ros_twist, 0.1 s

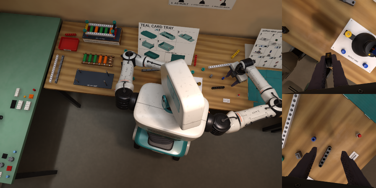R 469 -360 119, 0 0 -100, -78 -62 0, 64. L 311 12 148, 0 0 -100, 76 -64 0, 15. Base. Camera -209 29 1524, 28 12 -95, 28 -96 -4

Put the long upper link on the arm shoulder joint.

right_twist: {linear: {x: 0.000, y: 0.000, z: 0.000}, angular: {x: 0.00, y: 0.00, z: 0.00}}
right_gripper: {position: 0.064}
left_twist: {linear: {x: 0.081, y: -0.070, z: 0.168}, angular: {x: 0.00, y: -0.02, z: 1.78}}
left_gripper: {position: 0.007}
cmd_vel: {linear: {x: 0.000, y: 0.000}, angular: {z: 0.00}}
